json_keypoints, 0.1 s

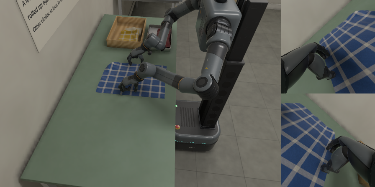R 508 -4 25, 0 0 -100, 100 -6 0, 58, tips 17 10 123, 27 84 125, 6 84 124, -13 40 67. L 525 259 28, 1 0 -100, -100 6 -1, 58, tips 16 -10 123, 27 -84 125, 6 -84 125, -13 -40 67. Base. Camera 391 1151 963, 5 -68 -73, -100 -8 1
{"right": {"points": [507.9, -3.8, 145.4, 469.6, -1.3, 25.2, 547.2, -6.0, 25.5], "thumb": [16.8, 9.6, 123.5], "index": [26.9, 83.8, 124.6], "middle": [5.6, 83.9, 124.3], "ring": [-13.1, 40.1, 67.0]}, "left": {"points": [524.1, 258.7, 148.1, 486.5, 261.2, 27.8, 563.9, 256.8, 28.5], "thumb": [16.4, -9.9, 123.4], "index": [26.9, -84.1, 124.9], "middle": [5.6, -83.8, 124.6], "ring": [-13.1, -40.3, 66.7]}, "base": [0.0, 0.0, 0.000]}

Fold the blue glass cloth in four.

{"right": {"points": [507.1, -3.9, 137.2, 468.9, -1.3, 17.1, 546.2, -6.0, 17.4], "thumb": [16.9, 9.9, 123.5], "index": [26.9, 83.6, 124.5], "middle": [5.6, 84.5, 124.3], "ring": [-13.3, 40.0, 67.1]}, "left": {"points": [523.2, 258.6, 138.9, 485.5, 261.2, 18.6, 563.2, 256.8, 19.3], "thumb": [16.5, -9.7, 123.4], "index": [26.8, -84.3, 124.9], "middle": [5.6, -83.7, 124.6], "ring": [-13.5, -40.1, 66.4]}}
